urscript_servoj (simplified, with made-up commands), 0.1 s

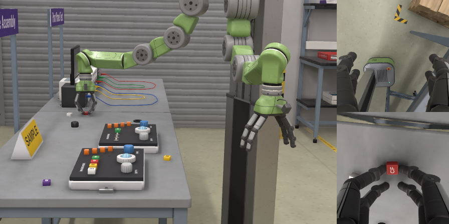R joints 41 26 23 40 149 114 -65, 492 -509 19, 3 13 -99, -97 23 0, 19, tips 19 -18 147, 18 17 147, -18 17 146, -18 -15 146. L joints 73 -8 67 50 126 140 -129, 213 615 128, 0 0 -100, 100 -5 0, 126, tips 18 74 147, 18 -74 147, -18 -74 147, -18 74 147. Torso joints 814. Base. Camera 1051 1829 518, -38 -90 -20, -92 39 2
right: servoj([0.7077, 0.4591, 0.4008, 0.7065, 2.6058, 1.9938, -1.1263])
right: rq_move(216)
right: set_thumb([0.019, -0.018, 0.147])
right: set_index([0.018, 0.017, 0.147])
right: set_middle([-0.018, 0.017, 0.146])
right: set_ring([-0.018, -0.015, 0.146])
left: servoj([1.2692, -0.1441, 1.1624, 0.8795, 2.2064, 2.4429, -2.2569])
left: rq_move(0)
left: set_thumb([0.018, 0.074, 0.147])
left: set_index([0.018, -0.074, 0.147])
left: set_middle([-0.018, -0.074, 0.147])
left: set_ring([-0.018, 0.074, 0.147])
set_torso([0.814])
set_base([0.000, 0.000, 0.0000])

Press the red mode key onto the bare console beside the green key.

right: servoj([0.7081, 0.4619, 0.3974, 0.7043, 2.6079, 1.9900, -1.1249])
right: rq_move(213)
right: set_thumb([0.019, -0.020, 0.146])
right: set_index([0.018, 0.017, 0.146])
right: set_middle([-0.018, 0.013, 0.146])
right: set_ring([-0.018, -0.010, 0.146])
set_base([0.000, 0.000, -0.0002])
